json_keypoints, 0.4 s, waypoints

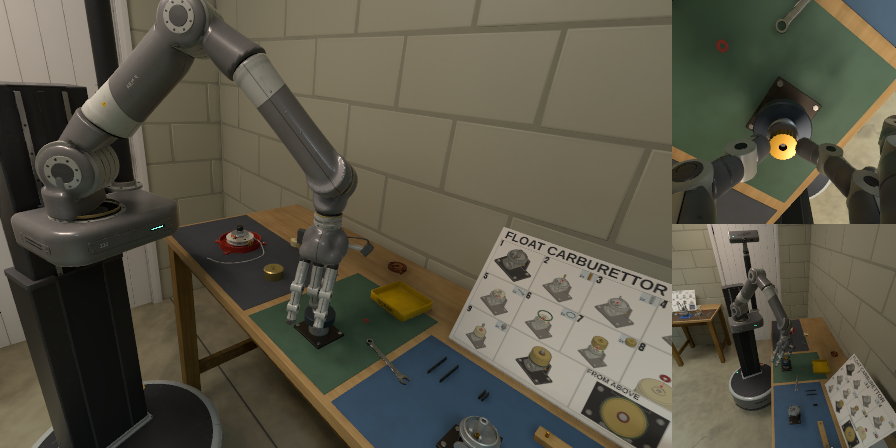R 566 207 964, -1 -1 -100, 21 -98 1, 24, tips 0 -26 175, 30 103 173, 0 22 178, -30 95 177. Base. Camera 905 -392 1418, -43 82 -37, 87 49 8
{"arm": {"points": [567.7, 208.4, 1084.2, 561.9, 228.8, 964.0, 571.1, 185.7, 964.3], "thumb": [0.0, -25.8, 175.5], "index": [30.3, 103.1, 173.4], "middle": [0.0, 21.5, 177.7], "ring": [-30.3, 95.2, 176.5]}, "base": [0.0, 0.0, 0.000]}

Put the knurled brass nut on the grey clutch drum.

{"arm": {"points": [568.5, 208.0, 1083.1, 575.5, 219.7, 963.0, 556.8, 196.0, 963.3], "thumb": [0.0, -17.0, 172.7], "index": [30.3, 108.2, 169.8], "middle": [0.0, 7.4, 172.6], "ring": [-30.3, 94.9, 176.6]}}
